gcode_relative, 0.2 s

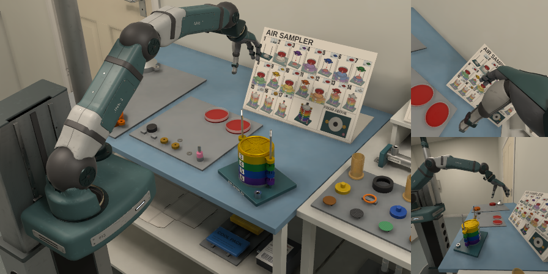R 59 735 251, 0 0 -100, 2 100 0, 96, tips 15 -11 123, 21 105 124, 4 105 125. Base. Camera 966 -638 1085, -51 65 -56, 81 59 -6

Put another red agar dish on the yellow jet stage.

M100 (base) -52.0 0.3 -0.6
